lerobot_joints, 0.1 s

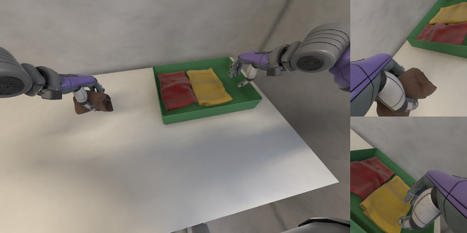R joints 94 89 -72 125 59 -46 38, 482 -318 178, 17 3 -99, 97 18 17, 32, tips 15 23 124, 21 70 126, 4 71 125, -13 71 122. L joints 115 67 -92 122 67 -55 35, 489 188 158, 0 0 -100, -89 46 0, 25, tips 15 -26 124, 21 -65 125, 4 -66 125, -13 -61 122. Torso joints 417. Base. Head -12 56. Camera 161 -15 486, 55 -12 -83, -21 -98 0
{"right_j1.pos": 93.6, "right_j2.pos": 88.9, "right_j3.pos": -71.7, "right_j4.pos": 125.3, "right_j5.pos": 59.4, "right_j6.pos": -45.5, "right_j7.pos": 38.3, "right_grip.pos": 33, "right_thumb_x.pos": 14.9, "right_thumb_y.pos": 23.4, "right_thumb_z.pos": 124.3, "right_index_x.pos": 21.0, "right_index_y.pos": 70.2, "right_index_z.pos": 125.5, "right_middle_x.pos": 4.1, "right_middle_y.pos": 70.6, "right_middle_z.pos": 125.4, "right_ring_x.pos": -12.8, "right_ring_y.pos": 71.2, "right_ring_z.pos": 121.9, "left_j1.pos": 114.7, "left_j2.pos": 67.0, "left_j3.pos": -92.2, "left_j4.pos": 122.2, "left_j5.pos": 66.6, "left_j6.pos": -55.0, "left_j7.pos": 35.0, "left_grip.pos": 26, "left_thumb_x.pos": 15.1, "left_thumb_y.pos": -25.8, "left_thumb_z.pos": 124.3, "left_index_x.pos": 20.5, "left_index_y.pos": -64.8, "left_index_z.pos": 125.5, "left_middle_x.pos": 3.8, "left_middle_y.pos": -65.8, "left_middle_z.pos": 125.5, "left_ring_x.pos": -12.8, "left_ring_y.pos": -61.0, "left_ring_z.pos": 121.7, "t1.pos": 416.8, "forward.pos": 0.0, "left.pos": 0.0, "turn_left.pos": 0.0, "pan.pos": -12.0, "tilt.pos": 55.9}

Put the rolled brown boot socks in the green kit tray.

{"right_j1.pos": 93.5, "right_j2.pos": 88.9, "right_j3.pos": -71.8, "right_j4.pos": 125.2, "right_j5.pos": 59.4, "right_j6.pos": -45.3, "right_j7.pos": 38.2, "right_grip.pos": 33, "right_thumb_x.pos": 15.5, "right_thumb_y.pos": 23.6, "right_thumb_z.pos": 124.6, "right_index_x.pos": 21.0, "right_index_y.pos": 70.1, "right_index_z.pos": 125.5, "right_middle_x.pos": 4.1, "right_middle_y.pos": 70.6, "right_middle_z.pos": 125.4, "right_ring_x.pos": -12.7, "right_ring_y.pos": 71.3, "right_ring_z.pos": 121.9, "left_j1.pos": 114.9, "left_j2.pos": 58.1, "left_j3.pos": -92.6, "left_j4.pos": 119.9, "left_j5.pos": 59.4, "left_j6.pos": -59.7, "left_j7.pos": 48.9, "left_grip.pos": 24, "left_thumb_x.pos": 15.2, "left_thumb_y.pos": -27.1, "left_thumb_z.pos": 124.1, "left_index_x.pos": 20.5, "left_index_y.pos": -64.1, "left_index_z.pos": 125.3, "left_middle_x.pos": 3.8, "left_middle_y.pos": -66.4, "left_middle_z.pos": 125.5, "left_ring_x.pos": -12.7, "left_ring_y.pos": -60.3, "left_ring_z.pos": 121.5, "t1.pos": 417.3, "forward.pos": 0.0, "left.pos": -0.1, "turn_left.pos": 0.0, "pan.pos": -12.0, "tilt.pos": 55.9}
